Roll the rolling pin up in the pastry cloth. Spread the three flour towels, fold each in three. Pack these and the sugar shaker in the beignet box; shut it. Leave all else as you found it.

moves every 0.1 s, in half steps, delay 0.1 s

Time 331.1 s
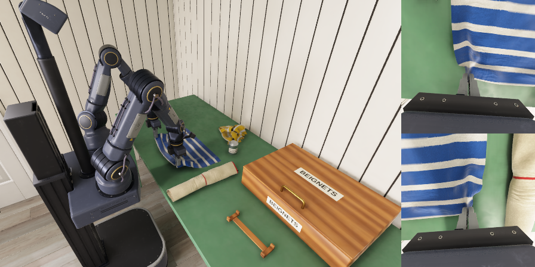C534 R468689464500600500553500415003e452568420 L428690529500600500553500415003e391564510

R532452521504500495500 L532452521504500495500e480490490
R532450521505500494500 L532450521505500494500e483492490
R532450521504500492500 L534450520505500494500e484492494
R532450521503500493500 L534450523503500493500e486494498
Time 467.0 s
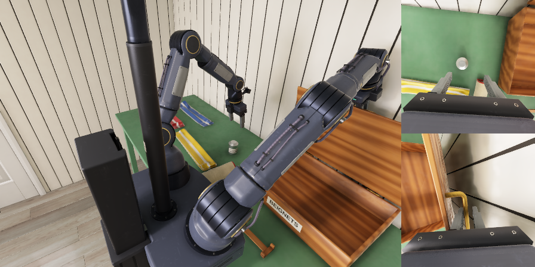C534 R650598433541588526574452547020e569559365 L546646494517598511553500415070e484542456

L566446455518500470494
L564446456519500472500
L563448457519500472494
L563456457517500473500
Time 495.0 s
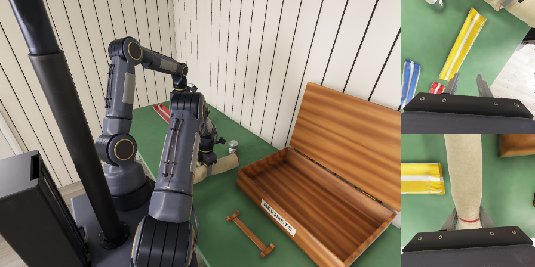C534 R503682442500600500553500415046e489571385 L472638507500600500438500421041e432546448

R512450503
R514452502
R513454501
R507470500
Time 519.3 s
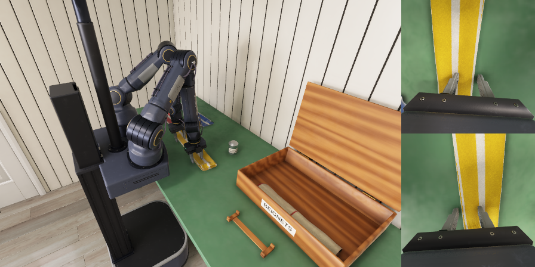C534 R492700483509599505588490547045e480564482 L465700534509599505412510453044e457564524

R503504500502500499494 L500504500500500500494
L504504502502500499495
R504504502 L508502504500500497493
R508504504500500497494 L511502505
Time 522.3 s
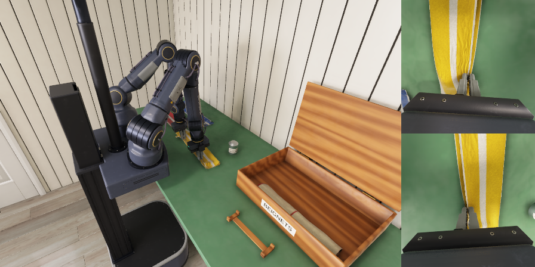C534 R497699485509599506588489547003e483562478 L470699536509599505412511453005e455563531

R504474502498500501497 L504472502
R507468503 L508470504500500500504
R509468506 L508468504
R509468506500500500504 L508468504500500500504
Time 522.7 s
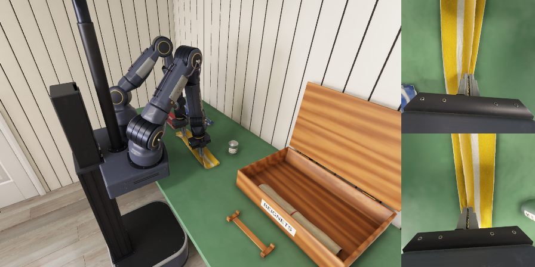C534 R499692487509599505588490547002e485557470 L472692538509599505412511453002e447557537

R508468504 L509468506
R506470505 L508472504
R504482502 L504482502
hold
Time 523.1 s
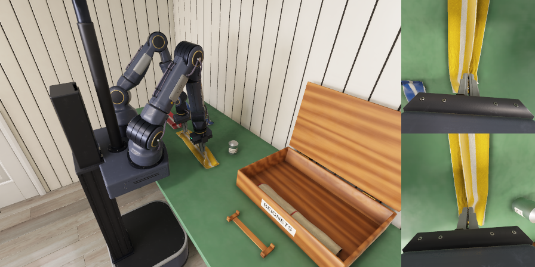C534 R500686488509599505588490547002e486553464 L473687539509599505412511453002e442554541

hold
hold
hold
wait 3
R497510500 L499510498
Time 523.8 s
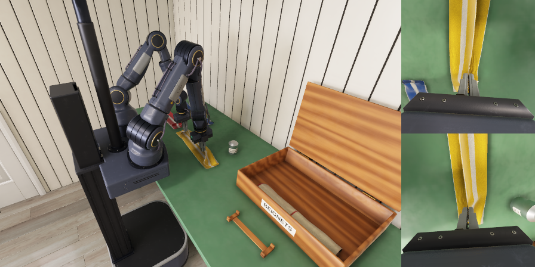C534 R500686488509599505588490547002e486553463 L473686539509599505412511453002e441554542

R496522498 L499522498
R495528496500502497500 L500528500
R496526495 L500526500
R494524495 L499526498500502500500
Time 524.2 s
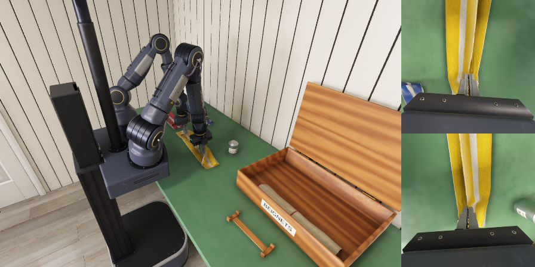C534 R500691487510599505588489546002e486555468 L474691539509599505412510453002e445557540

R495526496 L499526496
R496526495 L500524497
R496524495500502500510 L499524498502500499510
R496514498 L500514500
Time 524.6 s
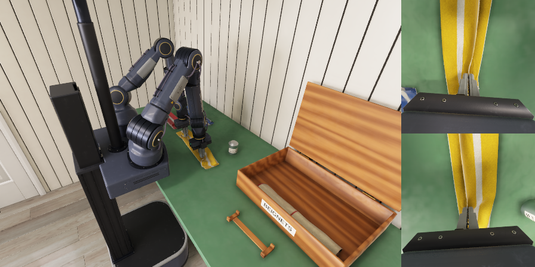C534 R499696487510599505588489546002e485560475 L474696539509599505412510454002e450561538

hold
L497500500
R499498498500500500511 L497500500500500500511
hold
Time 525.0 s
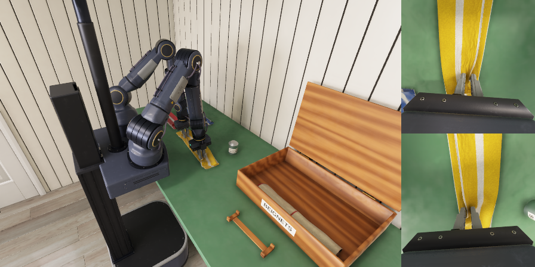C534 R499698487510599505588489545019e485562477 L474698539509599505412511454019e453563536

R499498498500500500512 L499498498500500500511
hold
R497498500500500500511 L499498498500500500512
hold
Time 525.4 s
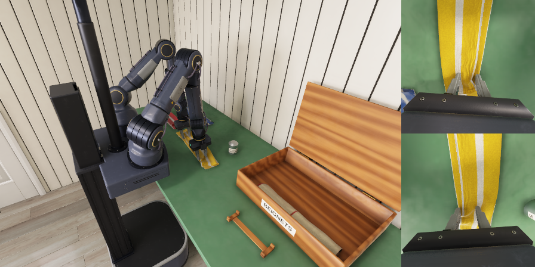C534 R499698486510599505588489545042e485562476 L474698539509599505412511454041e452563536

hold
R503494500498500504500 L500494500498500504500
R508490504497500507500 L504488502496500508500
R511488505496500508500 L505486504496500508500
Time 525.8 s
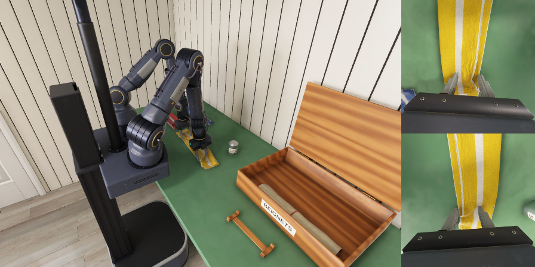C534 R500697487508600504589491545046e487561475 L474697539507600504412508454047e451563538

R508486504496500508500 L504486502496500505500
R504490502 L502492499498500504500
hold
hold
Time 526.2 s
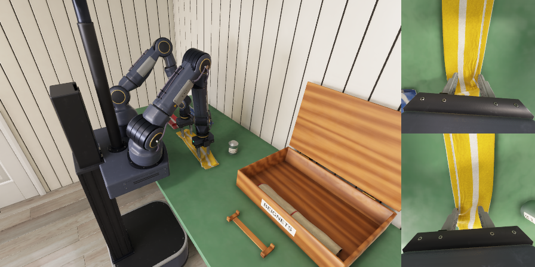C534 R501695488504600502589496546046e493561467 L475695539503600502411504454047e447563547

hold
R495506504 L500504497
R491510511 L501510494
R489512515498500501500 L501514492498502501500
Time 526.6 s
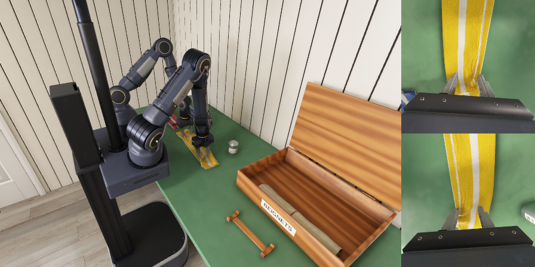C534 R500696489504600502589496546046e493562468 L476696539503600502411504454047e448564546

R491514514 L501514492
R494512509 L499510496
R497508502 L499508498
R497508500 L499508498
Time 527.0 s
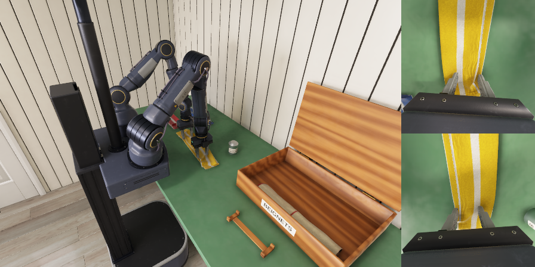C534 R499698491503600501589497546046e493564471 L476698538503600501411503455047e450566546

R499508498 L499508498
R500508500 L500508500
R499508498 L500508500
L499504498
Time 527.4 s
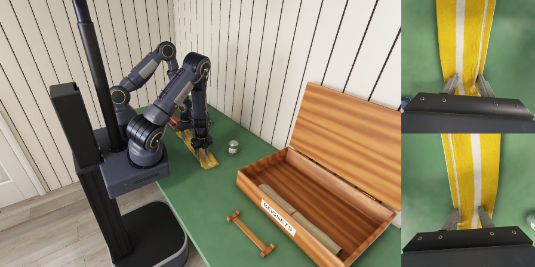C534 R499700491503600501589497546046e493565473 L476700538503600501411503455047e452567546

R499504498502500499496 L499502498500500500496
R500504500
R500504500500500500492 L500502500502500499492
R503504500 L503502500
